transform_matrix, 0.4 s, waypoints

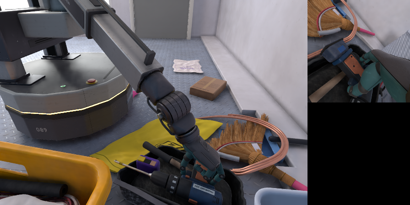R 623 -474 103, -13 -15 -98, 98 -18 -10, 71, tips 15 1 123, 25 87 122, 7 86 123, -8 30 71, -17 30 61. Camera 535 -839 559, -11 86 -50, 99 12 -1
matrix: 0.159 0.979 -0.128 0.623 0.973 -0.178 -0.146 -0.474 -0.165 -0.101 -0.981 0.103; gripper: 0.071; thumb: 0.015 0.001 0.123; index: 0.025 0.087 0.122; middle: 0.007 0.086 0.123; ring: -0.008 0.030 0.071; little: -0.017 0.030 0.061

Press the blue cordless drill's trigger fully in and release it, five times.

matrix: 0.159 0.979 -0.125 0.623 0.973 -0.176 -0.146 -0.474 -0.165 -0.098 -0.981 0.103; gripper: 0.089; thumb: 0.015 -0.007 0.122; index: 0.023 0.100 0.120; middle: 0.006 0.100 0.123; ring: -0.008 0.031 0.074; little: -0.017 0.030 0.063
